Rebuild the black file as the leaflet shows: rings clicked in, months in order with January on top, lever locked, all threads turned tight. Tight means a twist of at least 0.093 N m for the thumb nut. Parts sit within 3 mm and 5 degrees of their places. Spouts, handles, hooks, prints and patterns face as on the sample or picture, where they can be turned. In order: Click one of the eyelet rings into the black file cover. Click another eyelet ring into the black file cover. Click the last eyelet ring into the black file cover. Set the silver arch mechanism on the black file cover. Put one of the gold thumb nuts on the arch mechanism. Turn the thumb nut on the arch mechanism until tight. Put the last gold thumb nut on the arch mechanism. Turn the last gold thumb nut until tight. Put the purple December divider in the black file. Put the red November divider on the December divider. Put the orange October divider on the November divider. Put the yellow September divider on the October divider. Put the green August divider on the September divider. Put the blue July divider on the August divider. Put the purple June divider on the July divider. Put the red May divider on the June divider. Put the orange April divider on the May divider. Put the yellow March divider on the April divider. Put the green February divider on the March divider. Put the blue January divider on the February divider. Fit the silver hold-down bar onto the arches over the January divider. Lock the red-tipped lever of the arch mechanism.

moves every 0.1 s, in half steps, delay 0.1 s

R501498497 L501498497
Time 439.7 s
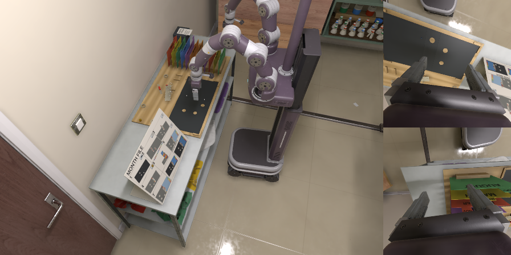C554 R550823674500600500481500402094e575711639 L491819535501600499481500402094e535709523

B501502504
B502508516
L501500497 B503515532
B505522546
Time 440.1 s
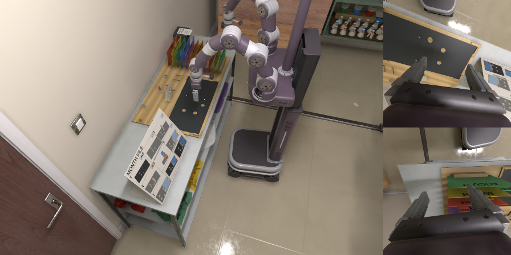C554 R545824671500600499484499401094e573711637 L491819530501600499484499401094e535709520

B507528558
B507533567
B507535571
B507534572
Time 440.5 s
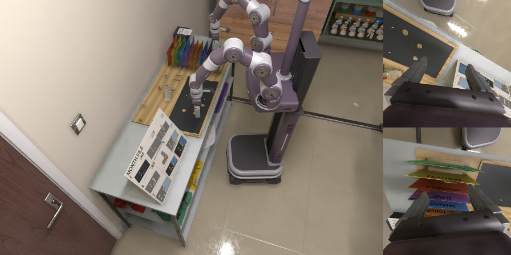C554 R520823645501600500502500400094e556711619 L492819497501600500502500400094e537709498

B507532568
B506529561
B505525550
B504518537
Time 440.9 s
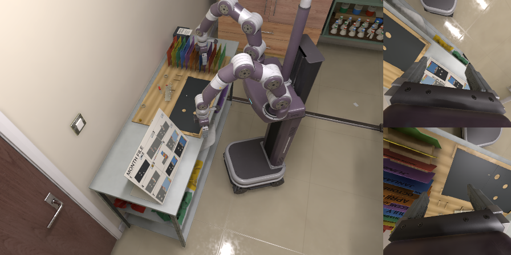C554 R500823614501600500521500402094e538711595 L500819463501600500521500402094e544709473

B503510521
B502503510
B506502514
B514505528
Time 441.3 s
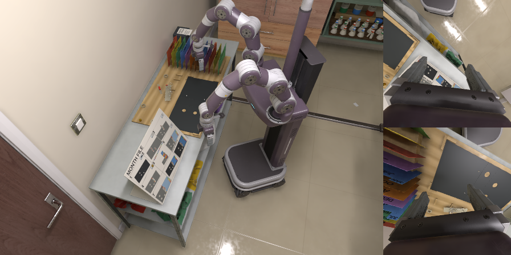C554 R495823604501600500526500404094e533711584 L504819453501600500526500404094e548709463

B522510544
B528513556
B532515565
B535516571
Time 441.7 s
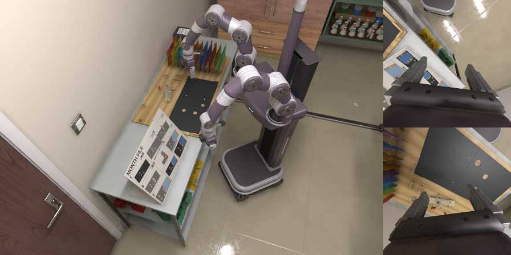C554 R476823582501600500540500408094e519711570 L506819434501600500540500408094e549709452

B535517573
B533516570
B530514562
B525512552
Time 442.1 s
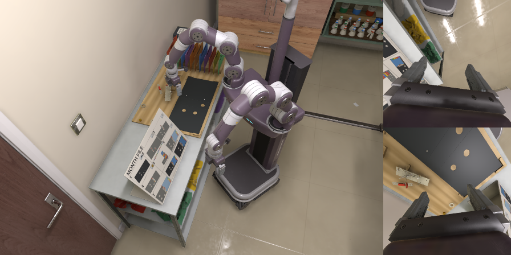C554 R454823544501600500558500418094e499711542 L514819405501600500558500418094e553709432

B519509539
B511505523
hold
hold
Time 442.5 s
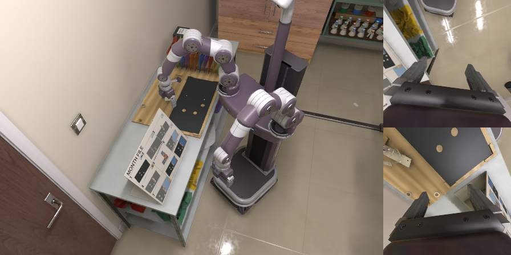C554 R447823524501600501566500424094e491711523 L520819392501600501565500424094e557709421

hold
hold
hold
hold
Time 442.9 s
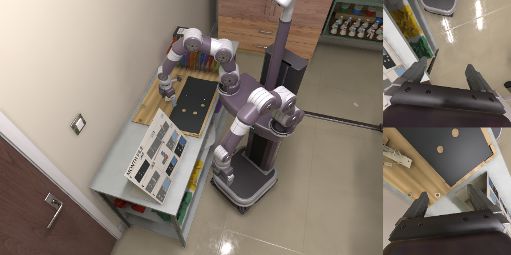C554 R447823525501600500566500424094e490711523 L520819393501600500565499424094e557709420

hold
hold
hold
E487505
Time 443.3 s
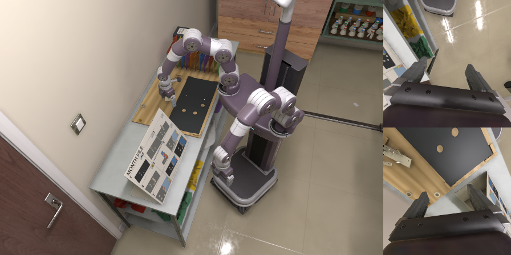C554 R447823525501600500566500424094e490711523 L520819393501600500565500424094e557709420

E460514
E425526
E393537
E374544
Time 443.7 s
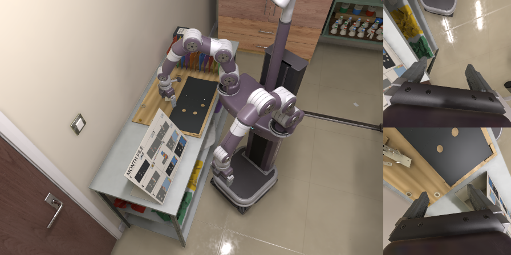C554 R447823524501600500566500424094e490711523 L520819393501600500565500424094e557709420

E371545
E385540
E414529
hold
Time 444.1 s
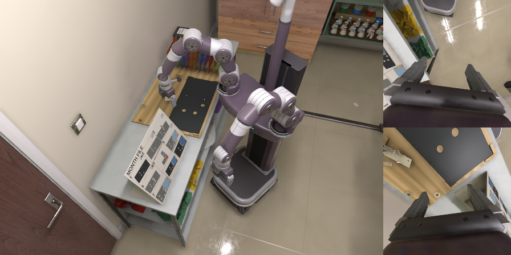C554 R447823525501600500566500424094e490711523 L520819393501600500565500424094e557709420

hold
hold
hold
hold
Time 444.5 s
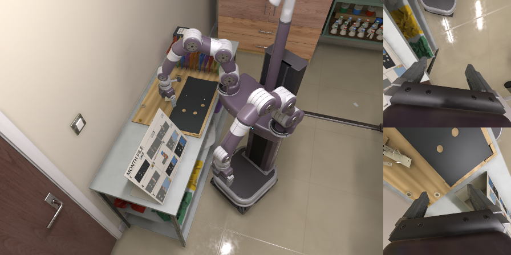C554 R447823525501600500566500424094e490711523 L520819393501600500565500424094e557709420

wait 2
R490500507500504500460 L508498498
R474504518499510502460 L513498496
R450508534497520505460 L523500493
R430512546497528505483 L533498490
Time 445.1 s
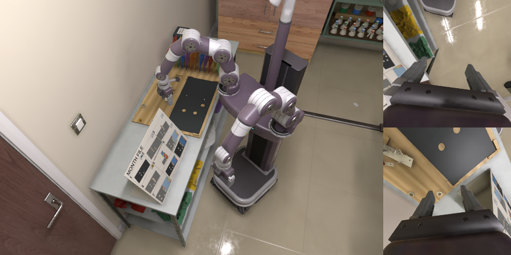C554 R443824527500600499562500421054e489712524 L522819392501600500565500424094e557709420

R418516554497532505500 L542498487
R413516557498534507500 L547498484
R413516559498534509500 L549500483
R413514559498534509500 L549500483
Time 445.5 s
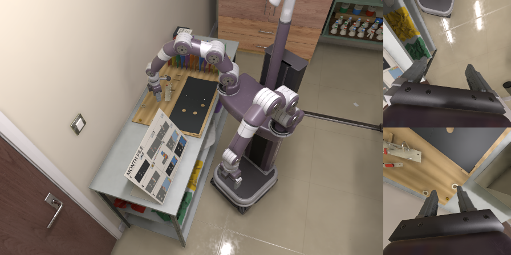C554 R428827537497600498544499410047e479721531 L529819390501600500565500424094e562707419

R413514557500534508500 L546498486
R413514557500534508500 L538498487
R415516557500532508500 L529500491
R422514552500530508500 L519498494
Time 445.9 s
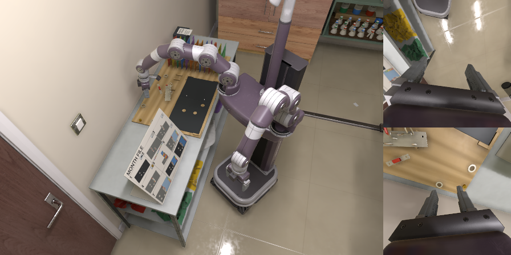C554 R407831550492600498518500402047e469734537 L539819387501600501565500424094e566705417

R441510540500524506500 L510498497
R462504528500516506500
R481500514
hold
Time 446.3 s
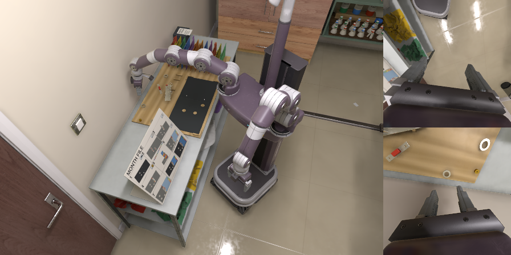C554 R395834558488599499503500400047e463747542 L540819386501600500565500424094e567705417

hold
hold
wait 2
R504496499 L504498501
R504494499 L506498500
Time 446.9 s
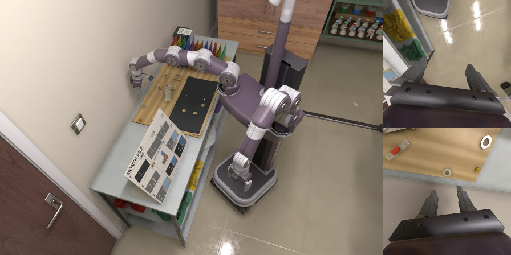C554 R395834558488599500503500400047e463748542 L540819386501600500565500424094e567705417

hold
hold
hold
hold
R504506499e500510500 L502506499e498508501
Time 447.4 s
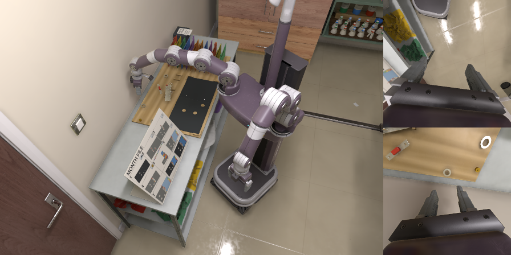C554 R395834558487599500503500400047e463748542 L540819386501600500565500424094e568705417

R504518499e500524500 L502520499e498522501
R504534499e498540501 L504536499e500536500
R502546501e498548501 L504546499e498546499
R502552501e496552501 L502552501e495550497
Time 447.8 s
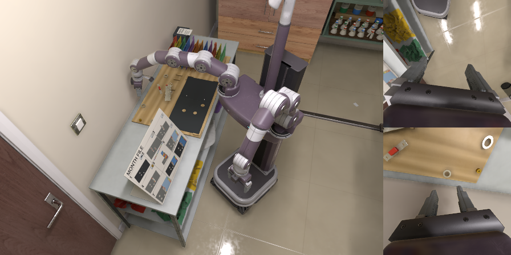C554 R395838558487599500503500400047e463752542 L540823386501600500565500424094e567709417

R502548499e498550501 L502550501e495548497
R502540499e500546500 L502544499e498544499
R504538499e500544500 L504542499e500544500
R504540501e500544500 L504542499e501544502
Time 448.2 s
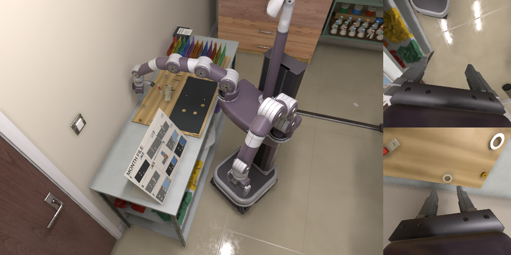C554 R395848558488599500503500400047e463763542 L540833386501600500565500424094e567719416

R502542499e498546501 L504542501e501544502
R502540499e498546501 L502542501e498542501
R502536499e500542500 L502538499e498540501
R502526499e500534500 L502528499e504534505
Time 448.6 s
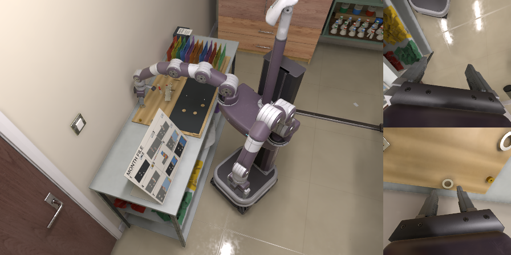C554 R395858558488599499503500400047e463772542 L540844386501600500565500424094e567729416

R504512499e500520500 Le504522507
hold
L502500499
hold
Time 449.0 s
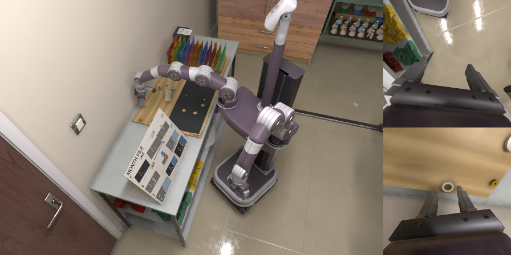C554 R395862558487599500503500400047e463776542 L540847386501600500565500424094e568733417

hold
R499508498
R499520498
R499526498
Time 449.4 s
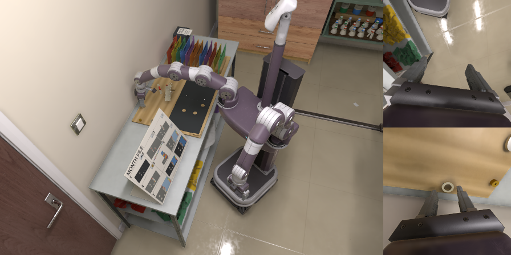C554 R395863558488599500503500400047e463777542 L540847386501600500565500424094e568734417

R499524498
R501520498
R501516498
R502508499
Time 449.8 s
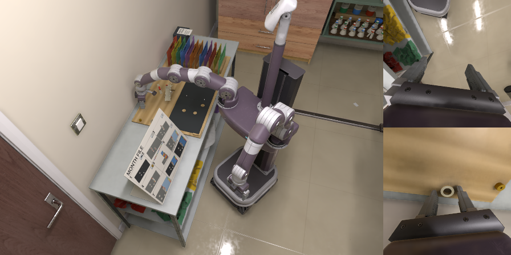C554 R394868557488599500503500400047e462781542 L540847386501600500565500424094e568734417

hold
R504498501500502500500
R504498499500502500460
R502496499500500500460
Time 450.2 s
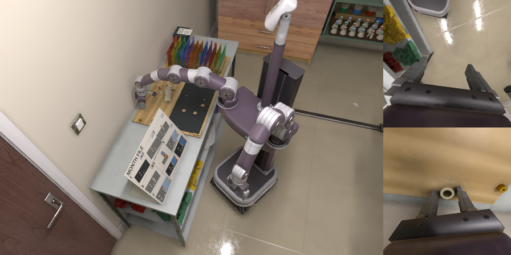C554 R394870557488599500503500400047e462782542 L540847386501600500565500424094e568734417

R502496499500500500462
hold
hold
hold
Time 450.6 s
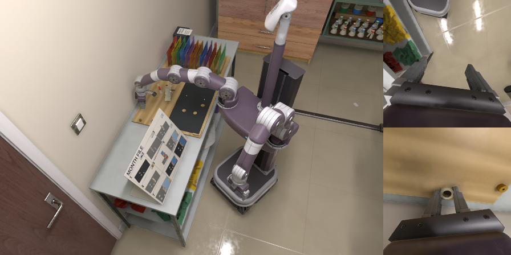C554 R394870557488599500502500400031e462782542 L540847386501600500565500424094e568734417

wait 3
R504484499500498500500
R510468499500496500500
R534452494500488500500
R564446489500480500500
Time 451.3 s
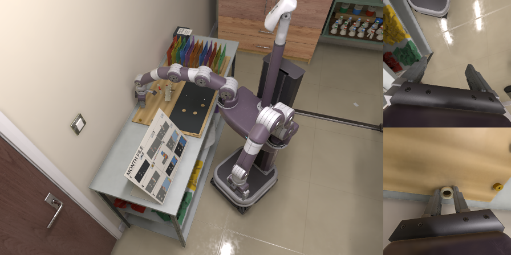C554 R395866557488599499505500400031e462779542 L540847386501600500565500424094e568734417

R585452485500472500500
R597464482499468498500
R603472480499466498500
R605478481499464498500
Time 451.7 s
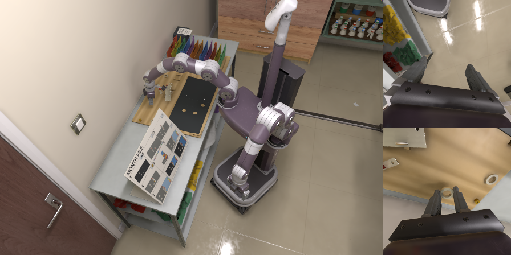C554 R413857554487599497525500403031e472760540 L540847386501600501565500424094e568734417

R605484481499464498500
R605488481499464498500
R607494481499464498500
R607502481499464498500
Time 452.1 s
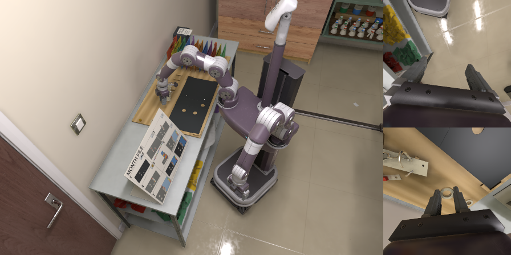C554 R434854550488599494549501413031e485747539 L540847386501600500565500424094e567734417

R606508479501464498500
R605512481501464498500
R599514483499466498500
R587516485499470498500
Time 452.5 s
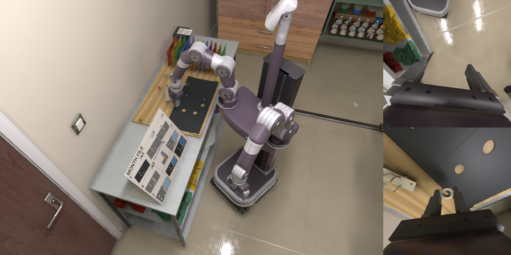C554 R453856546490599492568501427031e495740537 L540848386501600500565500424094e567734417

R557522489499482498500
R528526496499492498500
R510518499
hold
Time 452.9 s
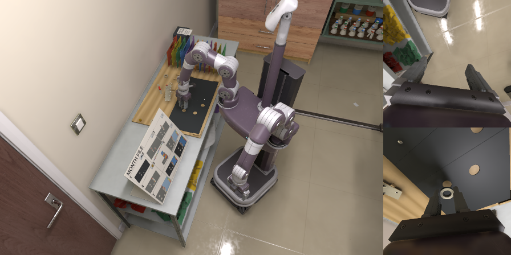C554 R466861544493599490578500437031e499741538 L540847386501600501565500424094e567734417

hold
hold
R500508500
R500520500
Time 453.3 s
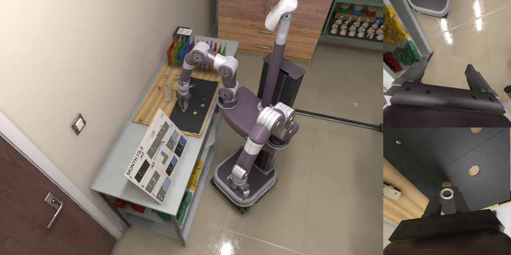C554 R466861544493599490578500437031e499741538 L540847386501600501565500424094e567734417

R500524500
R502522499
R502518499
R502514501
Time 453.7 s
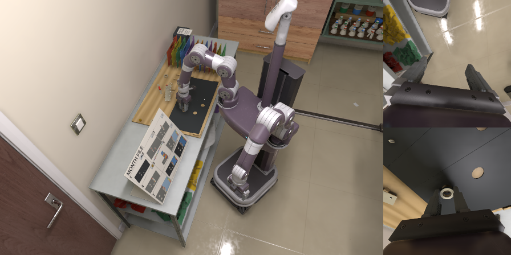C554 R466866544493599490578499437031e497745539 L540847386501600500565500424094e567734417

R502512501
R502510499
hold
hold
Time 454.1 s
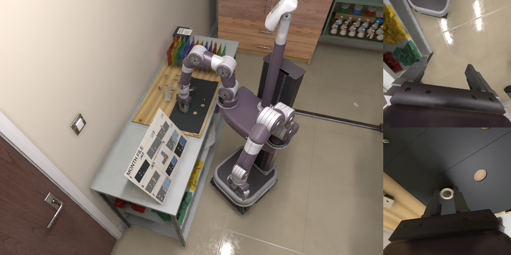C554 R466869544493599490578500437031e495747539 L540847386501600500565500424094e567734417

R502500499500498500513
hold
hold
hold
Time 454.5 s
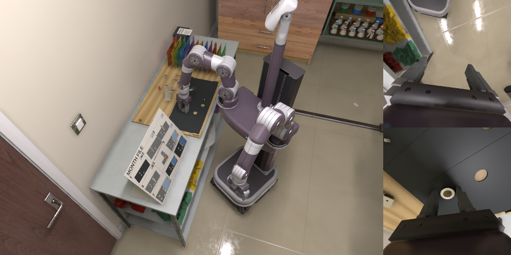C554 R466869544493599490578500438044e495747539 L540847386501600500565500424094e567734417

R502498499
R502490499503502497500
R502482499507502494500
R502482499512500490500
R504488501516500489500
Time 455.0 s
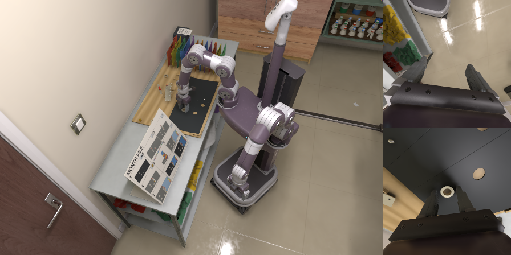C554 R466867544496600494578499437044e494746538 L540847386501600500565500424094e567734417

R502496499510500493500
R500498500
hold
R502498501500500500470
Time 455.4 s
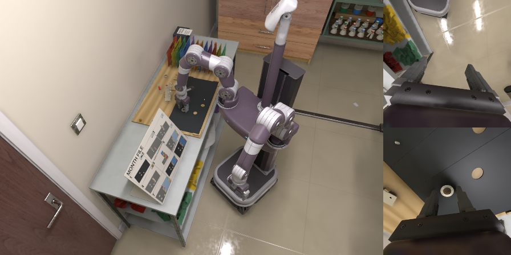C554 R466866544500600500578500437044e491744536 L540848386501600501565500424094e567734417

hold
hold
hold
hold
R502506501
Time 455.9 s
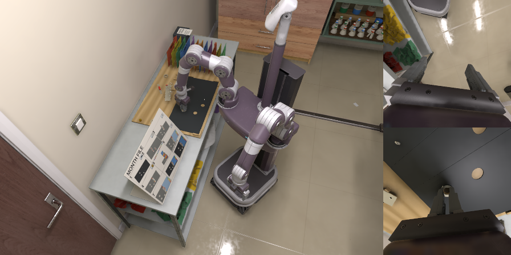C554 R466866544500600500578500437014e491744536 L540848386501600501565500424094e567734417

R502514501
R502520499
R502520499
R502526499
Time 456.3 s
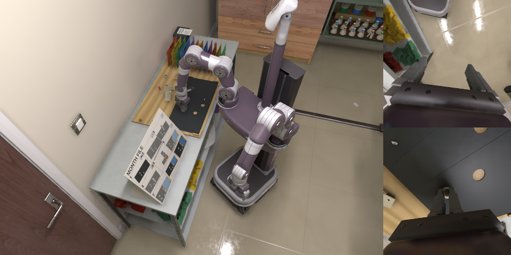C554 R466868544500600500578500437014e490745537 L540847386501600501565500424094e567734417

R502534499
hold
hold
R502536499
hold
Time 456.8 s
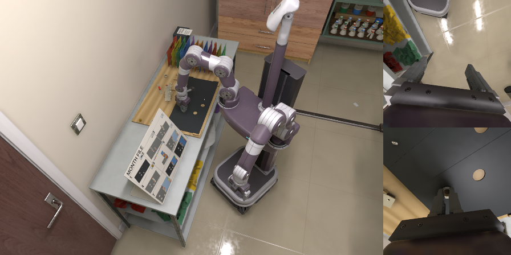C554 R466868544500600500578500437014e489746537 L541848386501600501565500424094e567734417

R502532499
R502520499
R500502500500500500533
R495474497
R483446492
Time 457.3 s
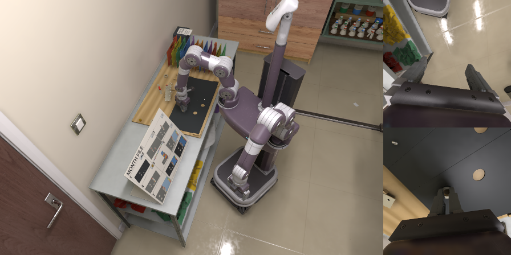C554 R466868544500600500578500437014e490745537 L541848386501600501565500424094e567734417

R456442478
R427458465
R409472460
R405478459
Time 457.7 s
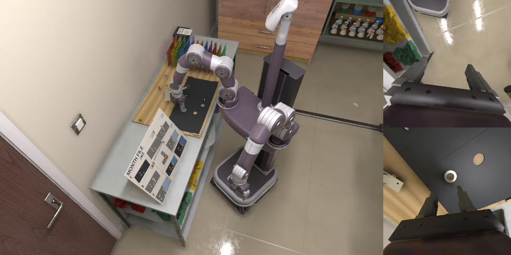C554 R457858540500600500578500437047e491741532 L541847386501600500565500424094e568734417

R405486459
R405494459
R405502460
R406510459
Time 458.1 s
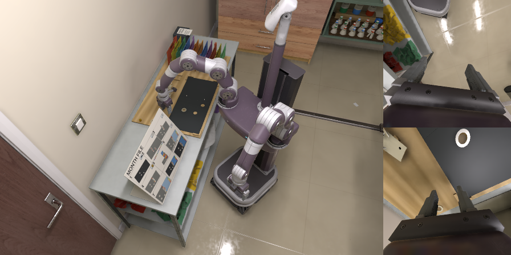C554 R439855532501600501578500437047e482746527 L540847386501600500565500424094e568734417

R411516462
R423520466
R450524479499500502500
R478526490
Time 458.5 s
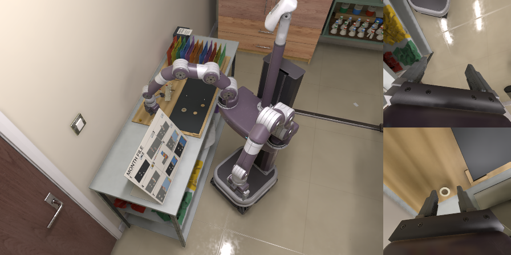C554 R418859523501600501578499437047e471757523 L540847386501600500565500424094e568733417

R495516497 L504498501
hold
hold
hold
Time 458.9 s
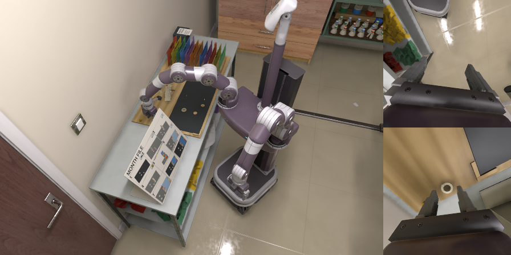C554 R414862522500600500578500437047e468761522 L540847386501600500565500424094e568733417

R502510499
R502520499
R502524499
R501522502
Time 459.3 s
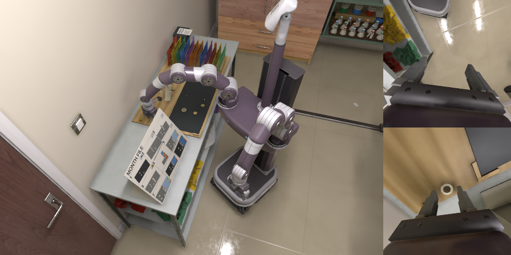C554 R415865522500600500578500437047e468762522 L540847386501600500565500424094e568733417

R502520501
R502514499
R502506499
hold
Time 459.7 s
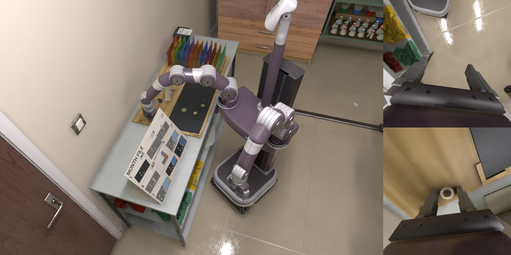C554 R415869522500600500578500437047e467765522 L540847386501600500565500424094e568733417

hold
R502498499500500500460
R502498499500500500460
R502498499500500500460
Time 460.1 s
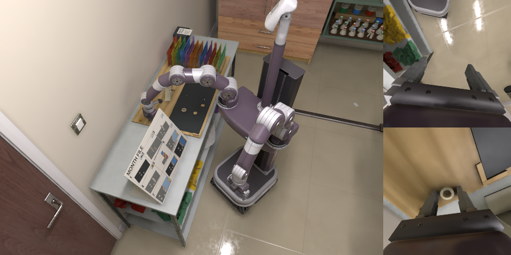C554 R415870522500600500578500437045e466766522 L540847386501600500565500424094e568733417

R502498499500500500490
R502498499500500500490
R502498501500500500490
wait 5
R506480498
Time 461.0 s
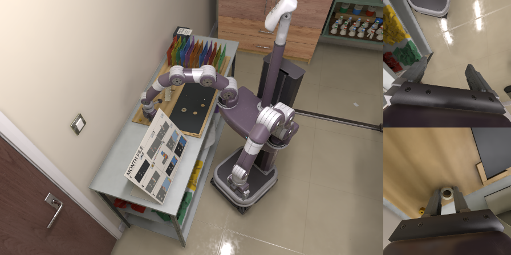C554 R414870522500600500578500437031e466766522 L540847386501600500565500424094e568733417

R516462499
R546448499
R577444500
R596444499500500500500
